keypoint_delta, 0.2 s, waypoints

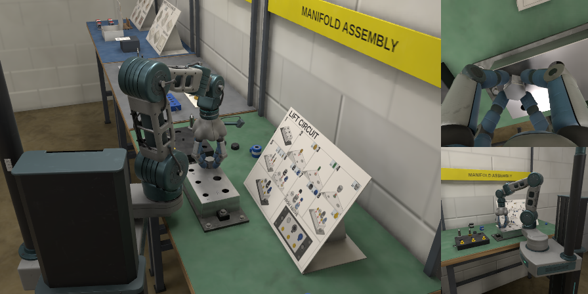R -29 711 1171, 0 100 0, -69 0 -72, 31, tips 0 -24 157, 26 0 158, 0 26 157, -25 0 158. Base. Camera 1701, 0 49 87, 100 -1 0

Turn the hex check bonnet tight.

R500500499497500497504500506t500503500i501500500m500497501r498500500 B500500500
